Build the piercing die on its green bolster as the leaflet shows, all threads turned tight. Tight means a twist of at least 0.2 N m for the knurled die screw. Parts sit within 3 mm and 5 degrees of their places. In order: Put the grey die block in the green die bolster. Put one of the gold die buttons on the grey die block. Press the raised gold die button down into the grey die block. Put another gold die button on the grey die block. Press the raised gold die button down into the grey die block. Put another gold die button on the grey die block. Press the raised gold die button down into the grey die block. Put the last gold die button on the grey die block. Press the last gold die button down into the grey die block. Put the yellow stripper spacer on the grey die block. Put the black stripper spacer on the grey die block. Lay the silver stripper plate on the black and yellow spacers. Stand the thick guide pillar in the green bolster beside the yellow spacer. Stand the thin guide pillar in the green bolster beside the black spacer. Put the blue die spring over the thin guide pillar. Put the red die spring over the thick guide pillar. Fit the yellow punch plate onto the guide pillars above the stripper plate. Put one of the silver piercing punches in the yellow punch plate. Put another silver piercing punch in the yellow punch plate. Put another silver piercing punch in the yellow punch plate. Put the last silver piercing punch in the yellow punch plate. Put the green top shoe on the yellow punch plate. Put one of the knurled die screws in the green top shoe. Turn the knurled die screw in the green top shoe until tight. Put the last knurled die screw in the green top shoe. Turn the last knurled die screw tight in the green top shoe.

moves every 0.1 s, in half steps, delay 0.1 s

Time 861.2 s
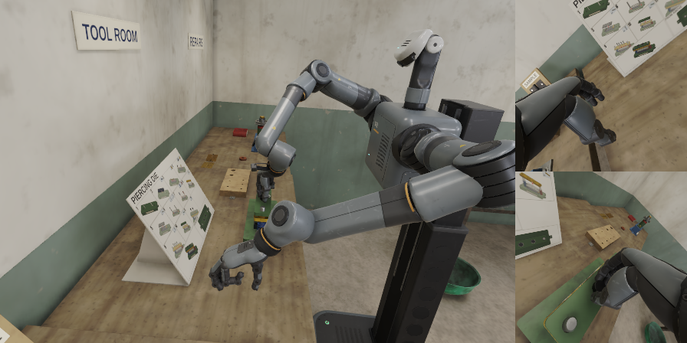C523 R512625497498600500476500597022t516525624i525563625m506565624r487540567e552522532 L496633394500600500600500495065t517494623i527413625m506413625r487460566e595542363

R501500501497584500500t504531489i499487495m500485495
R500500503497602500500t504532488i499485495m500485494r500500497
R501500504497606500500t505535485i499483493m500483492r500500497
R501500504497606500500t507539482i498481492m500480491r500500497e486546517
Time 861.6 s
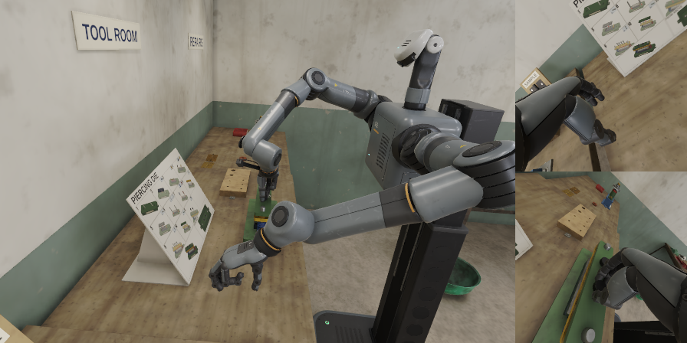C523 R512625497498600500529500596018t515528623i525562625m506563624r487540564e549530532 L496633394500600501600500495065t517494623i527413625m506413625r487460566e595542363

R503500503497606500500t508541480i498480492m500479490r500500497
R503500503497606500500t510543478m500478489r500500497
R504500501497606500500t512544477i498480491m500477488
R501500501500500500500r500501497
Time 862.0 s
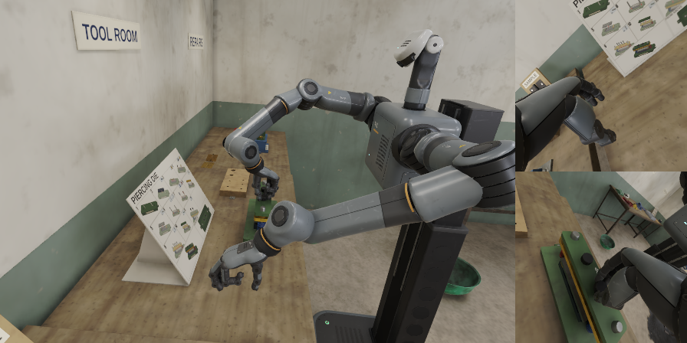C523 R512625498499600500583501556017t511529623i525560624m506564624r487540561e546539538 L496633394500600501600500495065t517494623i527413625m506413625r487460566e595542363

Rt517545477m500476488
hold
Rr500501499
hold
